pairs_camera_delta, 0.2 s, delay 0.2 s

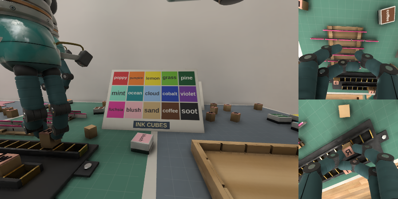R -163 48 168, -1 98 19, 85 11 -52, 0, tips 0 -14 145, 12 15 146, -12 -11 127. L -279 -26 320, 1 98 19, 100 1 -9, 7, tips 0 21 146, 12 -20 147, -12 13 126. Base. Camera 125, 0 -98 -19

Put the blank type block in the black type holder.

R: position x=+0 y=+12 z=+3 thumb thumb_x=+0 thumb_y=+9 thumb_z=-4 index index_x=+0 index_y=-9 index_z=-3 middle middle_x=+0 middle_y=-2 middle_z=+0 | L: position x=+0 y=+0 z=+0 grip=-1 thumb thumb_x=+0 thumb_y=+0 thumb_z=+0 index index_x=+0 index_y=+0 index_z=+0 middle middle_x=+0 middle_y=+0 middle_z=+0
